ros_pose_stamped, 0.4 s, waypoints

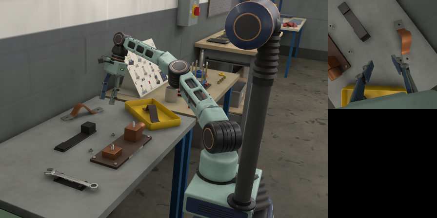R 634 -286 115, 14 24 -96, 91 -42 3, 65. Base. Camera -148 1113 704, 31 -88 -37, -93 -36 7
pose: {position: {x: 0.6344, y: -0.2865, z: 0.1151}, orientation: {x: -0.834, y: -0.534, z: -0.126, w: 0.063}}
gripper: {position: 0.0654}
base: {forward: 0.0000, left: 0.0000, turn_left: 0.000}

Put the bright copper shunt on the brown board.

pose: {position: {x: 0.6357, y: -0.2866, z: 0.1136}, orientation: {x: -0.834, y: -0.534, z: -0.125, w: 0.064}}
base: {forward: 0.0783, left: 0.0000, turn_left: 0.000}
